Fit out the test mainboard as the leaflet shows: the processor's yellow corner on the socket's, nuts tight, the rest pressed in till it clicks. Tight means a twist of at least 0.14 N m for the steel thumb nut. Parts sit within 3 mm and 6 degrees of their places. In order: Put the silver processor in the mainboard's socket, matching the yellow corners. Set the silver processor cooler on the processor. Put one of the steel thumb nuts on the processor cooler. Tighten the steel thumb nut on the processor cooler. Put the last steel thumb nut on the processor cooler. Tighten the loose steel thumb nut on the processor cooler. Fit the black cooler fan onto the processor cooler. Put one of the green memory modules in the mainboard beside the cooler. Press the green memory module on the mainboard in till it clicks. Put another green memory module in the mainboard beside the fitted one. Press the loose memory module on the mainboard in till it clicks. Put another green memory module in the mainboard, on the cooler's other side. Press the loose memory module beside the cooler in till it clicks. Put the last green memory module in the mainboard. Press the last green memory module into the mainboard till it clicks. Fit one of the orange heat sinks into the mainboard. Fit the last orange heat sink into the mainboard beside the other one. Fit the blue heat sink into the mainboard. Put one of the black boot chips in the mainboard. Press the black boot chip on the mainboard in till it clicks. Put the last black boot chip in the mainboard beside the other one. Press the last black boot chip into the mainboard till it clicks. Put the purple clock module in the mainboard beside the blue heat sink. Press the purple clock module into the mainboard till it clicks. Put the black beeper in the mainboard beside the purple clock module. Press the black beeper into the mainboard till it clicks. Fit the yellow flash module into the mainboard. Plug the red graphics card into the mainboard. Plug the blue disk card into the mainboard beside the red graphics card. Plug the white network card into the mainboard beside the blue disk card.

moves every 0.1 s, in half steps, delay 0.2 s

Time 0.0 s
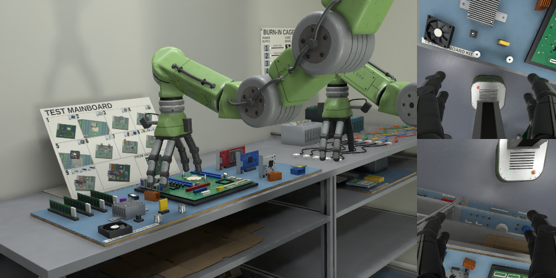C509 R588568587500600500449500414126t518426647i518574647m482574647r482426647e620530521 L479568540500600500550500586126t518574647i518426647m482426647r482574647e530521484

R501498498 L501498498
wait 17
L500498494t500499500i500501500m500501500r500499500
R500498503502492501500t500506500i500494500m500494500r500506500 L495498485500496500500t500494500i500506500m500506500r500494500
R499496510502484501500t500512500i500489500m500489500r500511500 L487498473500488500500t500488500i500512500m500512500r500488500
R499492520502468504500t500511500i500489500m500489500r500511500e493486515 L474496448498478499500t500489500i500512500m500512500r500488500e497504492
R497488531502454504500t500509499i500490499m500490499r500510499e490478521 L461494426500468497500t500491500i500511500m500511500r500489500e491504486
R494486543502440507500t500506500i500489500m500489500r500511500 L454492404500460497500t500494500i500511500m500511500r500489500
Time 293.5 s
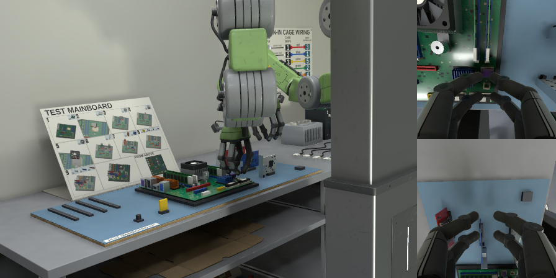C509 R550570676500600500570500429023t519480647i518519647m482519647r482480647e580528608 L519585618500600499570500571008t518511647i518487646m482487646r482513646e521530542

Lt500495500i500504500m500504500r500496500
Li500505500m500504500r500496500
Li500505500m500505500r500495500
Li500501500m500501500r500499500
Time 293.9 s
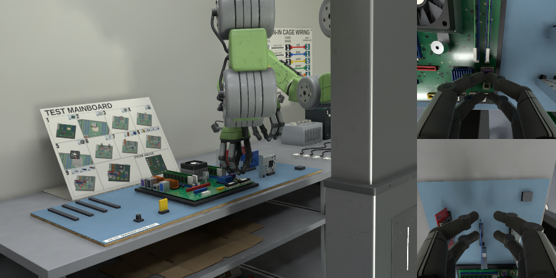C509 R550570676500600500570500429023t519480647i518519647m482519647r482480647e580528608 L519585618500600499570500571000t518505647i518491647m482491646r482509646e521530542

Lt500495498i500506498m500505498r500495498
L500500497i500506497
hold
L501500499
L500504497
L501510496
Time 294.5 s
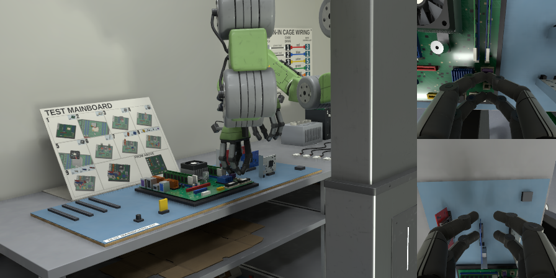C509 R550570676500600500570500429023t519480647i518519647m482519647r482480647e580528608 L519585618500600499570500571000t518504647i518492647m482494646r482507646e521530542

L500514494
L498518493500500500500t500492496i500513495m500511495r500489495
L497522492500500500500t500487493i500520490m500518490r500482490
L498528490i500521490m500519490r500481490
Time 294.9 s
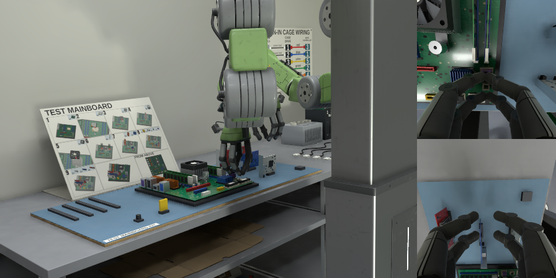C509 R550570676500600500570500429023t519480647i518519647m482519647r482480647e580528608 L519586619500600500570500571000t518504647i518491647m482494646r482506646e521530542

hold
L498526490
hold
hold
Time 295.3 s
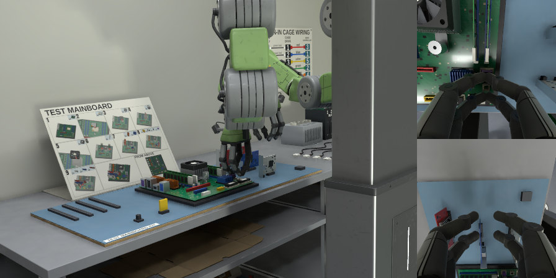C509 R550570676500600500570500429023t519480647i518519647m482519647r482480647e580528608 L519586619499600502571499571000t518503646i518493646m482495646r482505646e521531541

L500512494t501489495i500517492m500516492r500484492
L500502497t501498497i500508496m500506496r500494496
L500494497t500508500i500496500m500494500r500505500
L500490497t500512501i500492501m500491501r500509501
L501482496
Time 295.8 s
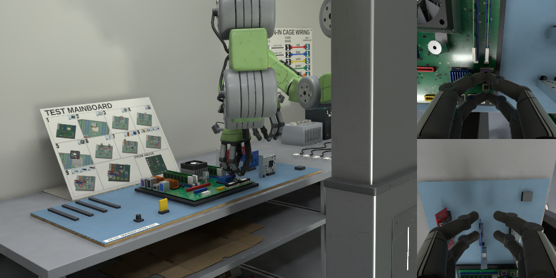C509 R550570676500600500570500429023t519480647i518519647m482519647r482480647e580528608 L519586619499600501570500571000t518505645i518493646m482494645r482506645e521531541

L501478496t500505501i500495501r500506501
L500478497
L500484497
L499490499m500499500
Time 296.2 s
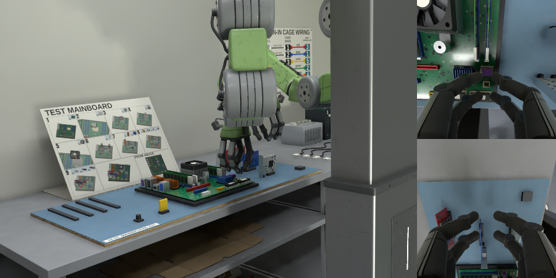C509 R550570676500600500570500429023t519480647i518519647m482519647r482480647e580528608 L519583618500600500570500571013t518515647i518486646m482486647r482514647e521529541

hold
hold
L501500496
hold
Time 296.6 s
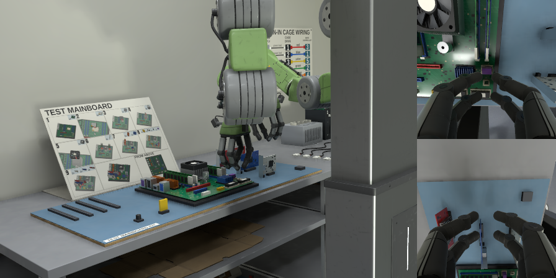C509 R550570676500600500570500429023t519480647i518519647m482519647r482480647e580528608 L519581619500600500570500571014t518515647i518486646m482485647r482515647e521528542

hold
R500500497e500494500 L500500497e500488500
Re501488499 Le500482500
Re500486497 Le500480500
